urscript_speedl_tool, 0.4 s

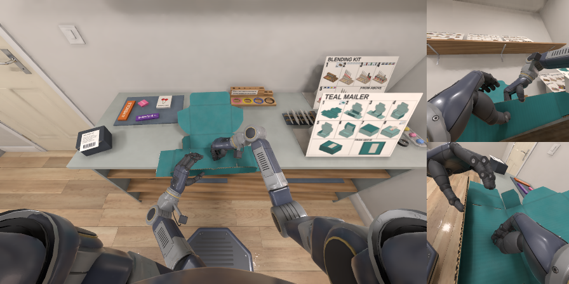R 14 592 363, -17 98 -13, -90 -10 43, 0, tips 16 46 122, 22 51 126, 5 44 121, -12 46 119, -27 53 110. L -53 526 287, 67 30 67, 7 88 -47, 66, tips 17 -5 124, 21 -86 126, 4 -85 125, -12 -86 122, -27 -88 109. Base. Head 0 52. Camera 608, 0 79 62, 100 0 0

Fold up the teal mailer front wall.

speedl(in_tool([0.000, 0.000, 0.000, 0.00, 0.00, 0.00]), a=5) # right
rq_move(255) # right
set_thumb([0.000, 0.000, 0.000]) # right
set_index([0.000, 0.000, 0.000]) # right
set_middle([0.000, 0.000, 0.000]) # right
set_ring([0.000, 0.000, 0.000]) # right
set_little([0.000, 0.000, 0.000]) # right
speedl(in_tool([-0.047, -0.007, 0.042, -0.02, 0.01, 0.00]), a=5) # left
rq_move(111) # left
set_thumb([-0.003, 0.000, 0.000]) # left
set_index([0.000, 0.002, 0.000]) # left
set_middle([0.000, 0.000, 0.000]) # left
set_ring([0.000, 0.000, 0.000]) # left
set_little([0.000, 0.003, 0.000]) # left
set_base([0.000, 0.000, 0.000])
set_head([0.00, 0.00])
